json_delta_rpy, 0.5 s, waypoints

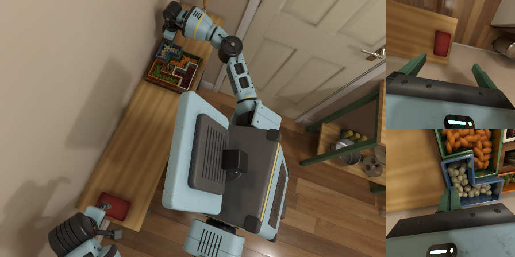R 576 -584 68, 1 0 -100, -1 100 0, 4. L 469 313 275, 0 0 -100, 0 100 0, 110. Base. Camera 296 182 1063, 1 -34 -94, -93 -34 12

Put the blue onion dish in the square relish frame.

{"right": {"position": {"x": 0.2, "y": 0.9, "z": -22.7}, "rotation": {"roll": 0.2, "pitch": -0.1, "yaw": 0.0}, "grip": 0.00}, "left": {"position": {"x": -0.1, "y": 0.3, "z": -0.5}}, "base": {"forward": -0.1, "left": -0.2, "turn_left": 0.0}}
